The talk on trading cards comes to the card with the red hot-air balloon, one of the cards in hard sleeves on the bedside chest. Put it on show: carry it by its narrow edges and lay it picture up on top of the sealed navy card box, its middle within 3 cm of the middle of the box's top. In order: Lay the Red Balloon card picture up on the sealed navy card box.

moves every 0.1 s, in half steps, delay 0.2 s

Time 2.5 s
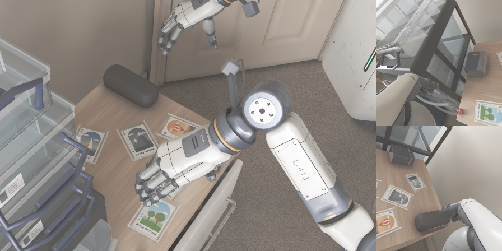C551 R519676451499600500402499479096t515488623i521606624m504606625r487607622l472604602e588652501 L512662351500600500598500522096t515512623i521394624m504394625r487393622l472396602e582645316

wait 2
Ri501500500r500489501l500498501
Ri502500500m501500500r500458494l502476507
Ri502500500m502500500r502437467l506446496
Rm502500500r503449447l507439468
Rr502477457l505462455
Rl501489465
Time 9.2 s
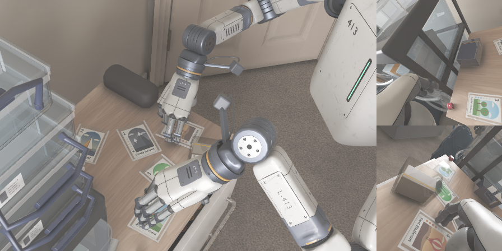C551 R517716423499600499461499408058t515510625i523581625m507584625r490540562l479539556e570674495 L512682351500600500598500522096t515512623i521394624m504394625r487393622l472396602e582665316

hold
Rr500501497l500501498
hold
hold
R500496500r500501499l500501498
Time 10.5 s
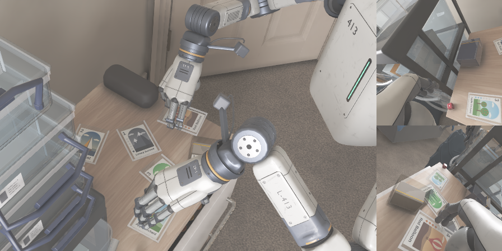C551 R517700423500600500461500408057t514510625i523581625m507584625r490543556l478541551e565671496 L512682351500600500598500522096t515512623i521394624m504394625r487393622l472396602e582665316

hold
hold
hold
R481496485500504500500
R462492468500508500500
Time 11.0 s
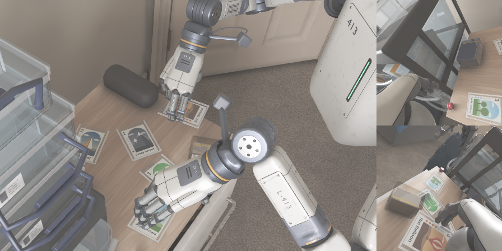C551 R517696423500600500461500408057t514510625i523581625m507584625r490543556l478541551e564670496 L512682351500600500598500522096t515512623i521394624m504394625r487393622l472396602e582665316

R439490451500516500500
R424488439502524501500
R414488431502530501500
R413488430499534502500
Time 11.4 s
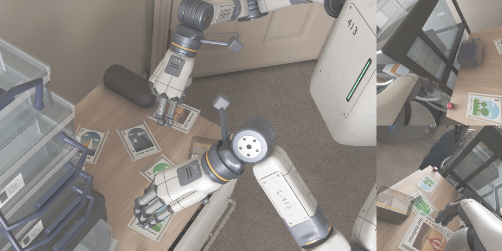C551 R508695416500600500453500412057t514510625i523581625m507584625r490543556l478541551e553672484 L512682351500600500598500522096t515512623i521394624m504394625r487393622l472396602e582665316

R412490427499538502500
R412492427499538502500
R411496429500538503500
R413500430500536503500
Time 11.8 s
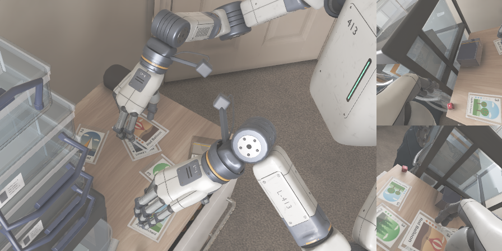C551 R489692401501600500432501426057t514510625i523581625m507584625r490543556l478541551e541670464 L512682351500600500598500522096t515512623i521394624m504394625r487393622l472396602e582665316

R414504428499532502500e461452417
R416510432499528502500e465442418
R428520447500520503500
R446530456499510502500
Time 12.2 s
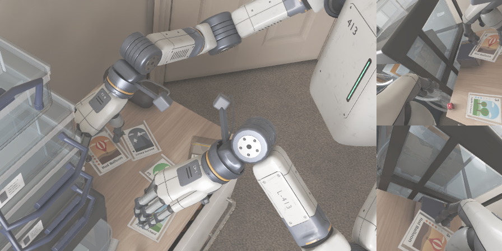C551 R470693386501600500416501445057t514510625i523581625m507584625r490543556l478541551e533660445 L512682351500600500598500522096t515512623i521394624m504394625r487393622l472396602e582665316

R457536464499504502500
R473540476e496464459
R486540489e500478480
R493534500499502502500e502494491
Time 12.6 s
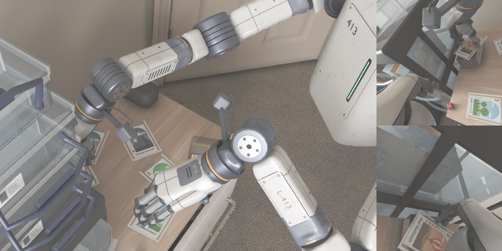C551 R459699377501600501413501451057t514510625i523581625m507584625r490543556l478541551e531650431 L512682351500600500598500522096t515512623i521394624m504394625r487393622l472396602e582665316

R498522499e502500497
Re501500498
hold
hold
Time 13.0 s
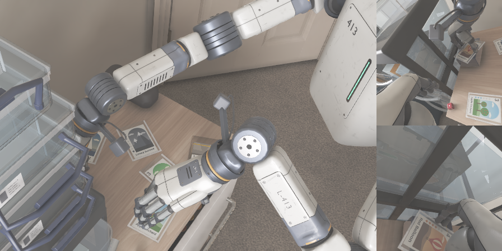C551 R458704376500600500412500452057t514510625i523581625m507584625r490543556l478541551e531649430 L512682351500600500598500522096t515512623i521394624m504394625r487393622l472396602e582665316

hold
R500500503t502515499i500496500m499493499r500500501l500500501
R502490504t501500502i500505502m500504501r500500503l500500503
R503480502t501485500i500516501m500516500r500498509l501498507e492494517
R505470504500500500500t501481499i500519500m500519500l501498505e488492526
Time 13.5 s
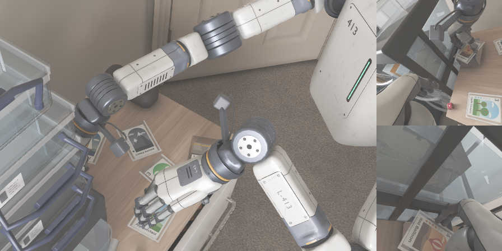C551 R457703376500600500412500452057t514511625i523582626m507584625r490543557l478541551e531649431 L512682351500600500598500522096t515512623i521394624m504394625r487393622l472396602e582665316

R511456511t500482497e484496543
R523444520t500491498i500508498r500500502l500500502e485504559
R537440531e489510570
R545442540
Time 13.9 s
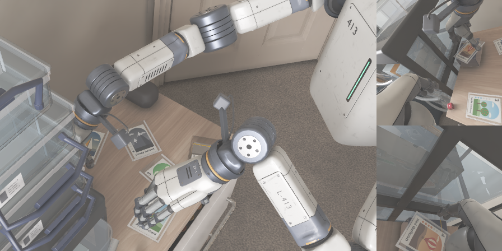C551 R459695378500600500412500452094t515493624i523601626m507603626r490541565l478539557e528649440 L512682351500600500598500522096t515512623i521394624m504394625r487393622l472396602e582665316

R547450544l501500501
R545460540r500499501
R534476531
R523484520
